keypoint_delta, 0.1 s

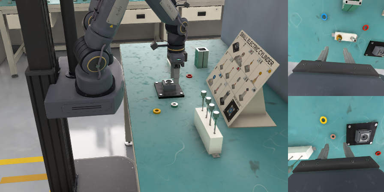R 120 554 1164, 0 100 0, -13 0 99, 47. L 129 498 1603, -1 100 0, 13 0 -99, 49. Base. Camera 680, -1 48 88, 100 1 0

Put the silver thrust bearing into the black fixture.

R503546487500499500500499500 L514523488500500499500500499 B500500500
